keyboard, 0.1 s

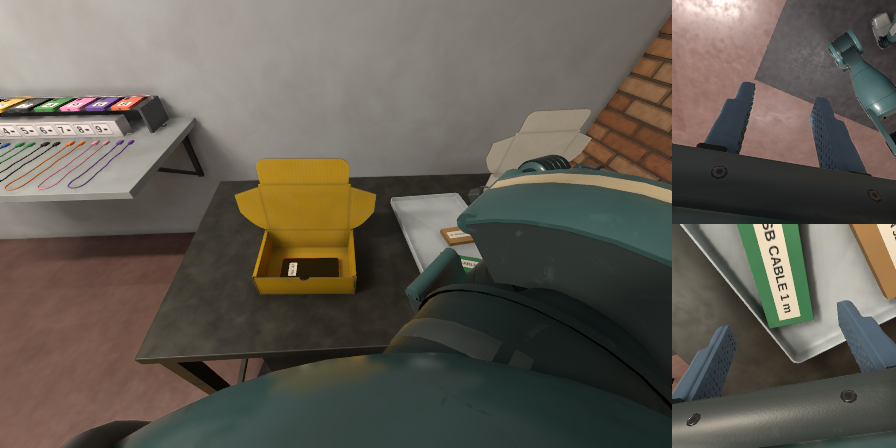R 373 459 382, 0 100 0, 23 0 97, 83. L -433 221 -14, -1 100 0, 100 1 -4, 46. Base. Head -43 45. Camera 550, 0 70 71, 100 0 0

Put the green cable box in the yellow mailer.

R> a10 f11 w3 q1 x13
